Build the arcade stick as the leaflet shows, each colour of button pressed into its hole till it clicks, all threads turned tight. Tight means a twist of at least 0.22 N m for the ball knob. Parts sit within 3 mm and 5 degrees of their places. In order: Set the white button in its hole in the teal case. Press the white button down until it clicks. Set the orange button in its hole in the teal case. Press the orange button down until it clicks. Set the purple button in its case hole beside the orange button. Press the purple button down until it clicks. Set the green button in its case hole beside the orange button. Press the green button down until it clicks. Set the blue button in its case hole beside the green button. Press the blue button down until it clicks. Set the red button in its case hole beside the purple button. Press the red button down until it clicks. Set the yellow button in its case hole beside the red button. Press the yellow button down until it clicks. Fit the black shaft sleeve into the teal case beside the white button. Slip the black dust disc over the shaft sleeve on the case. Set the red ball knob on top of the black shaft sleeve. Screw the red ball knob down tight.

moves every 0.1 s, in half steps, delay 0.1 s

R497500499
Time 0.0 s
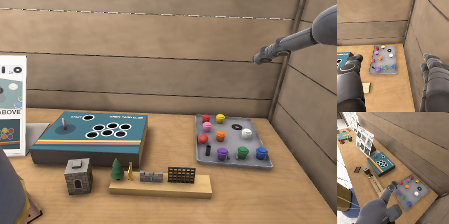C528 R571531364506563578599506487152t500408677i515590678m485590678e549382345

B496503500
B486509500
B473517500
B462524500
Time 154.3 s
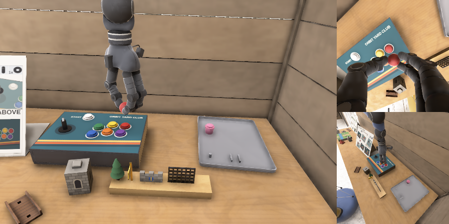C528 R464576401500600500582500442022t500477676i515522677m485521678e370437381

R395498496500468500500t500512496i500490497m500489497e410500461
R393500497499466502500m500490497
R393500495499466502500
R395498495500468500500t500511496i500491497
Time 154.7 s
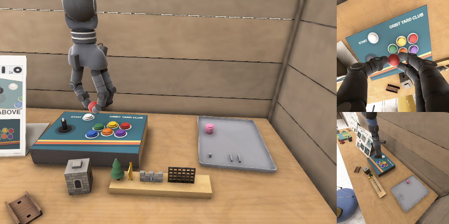C528 R441576401500600500593500464022t500477676i515522677m485521678e350438372

R397500496500470500500
R416512497500474500500m500491497
R439520497501478502500e462512475
R468516497501468502500e480514489
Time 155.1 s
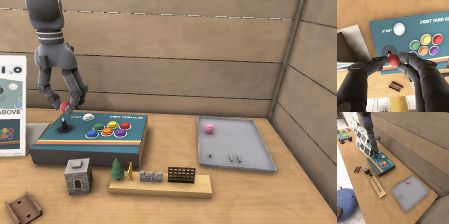C528 R423578400500600500599500483022t500477676i515522677m485521678e335440362

R491506496501450502500e489516497
R499500496500426500500e491524498
R501498498500410500500
R499498496501404502500
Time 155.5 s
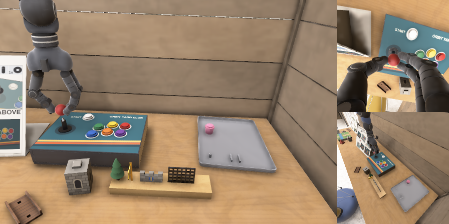C528 R422578400500600500594500533022t500477676i515522677m485521678e332444361

R501500496501404502500e492528500
R501500498502404499500
R501500498502402499500
R501500496500410500500e491526498
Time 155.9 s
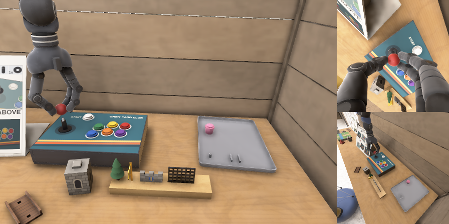C528 R422578400500600500550500587022t500477676i515522677m485521678e330451360

R501500498501424502500
R501500496501448502500
R501500498500476500500
R499498498500494500500
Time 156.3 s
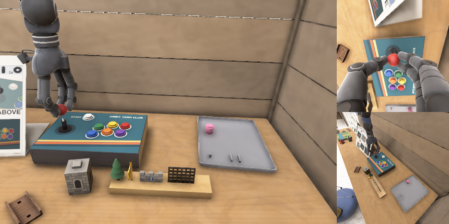C528 R422578400500600500512500599022t500477676i515522677m485521678e329454360

hold
hold
hold
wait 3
R501508496
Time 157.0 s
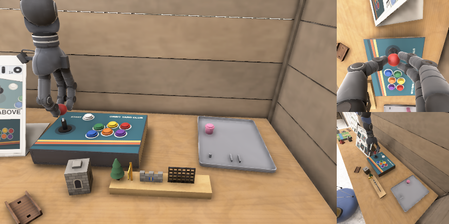C528 R422578400499600500512500599022t500477676i515522677m485521678e330454360

R502516493
R502516493
R501512496
R501510498
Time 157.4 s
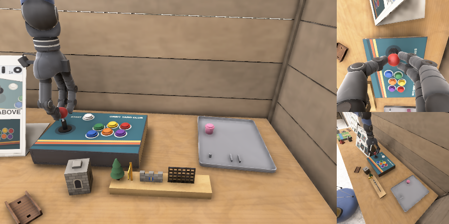C528 R422581399499600500512500599022t500477676i515522677m485521678e330456361

R501510498
hold
R499502496
hold
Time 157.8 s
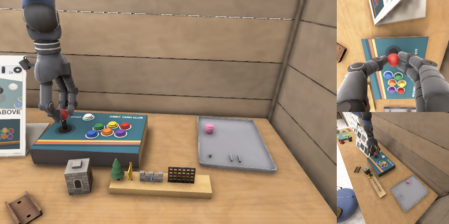C528 R422583399500600500512500599022t500477676i515522677m485521678e330457361

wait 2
R499502498500502500500
R499502498500524500500
R499502498500548500500e505484503
R499502498500574500500
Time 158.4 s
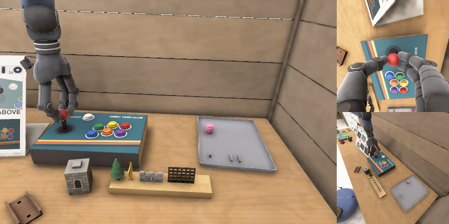C528 R422583399500600500529500596022t500477676i515522677m485521678e330455361

R499500498500590500500
R499502498500596500500e514470506
R499502498500598500500
R499500498500600500500
